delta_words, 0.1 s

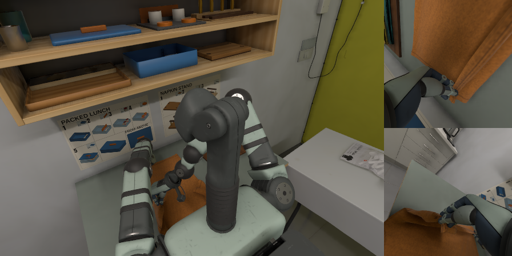R -167 690 523, -8 100 0, -99 -8 7, 0, tips 13 33 106, 18 45 106, 4 43 107, -11 38 103. L -298 767 804, -66 75 8, -67 -54 -52, 0, tips 14 -32 106, 21 -44 106, 5 -43 108, -10 -38 102. Base. Camera 800, -3 55 83, 100 6 0

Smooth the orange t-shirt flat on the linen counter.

R right 14 down 12 away 11 cw 2 tipright 1t502523493i498490496m500492496r500500500 L right 0t500475492i496512495m499510495r500500500 B500500500
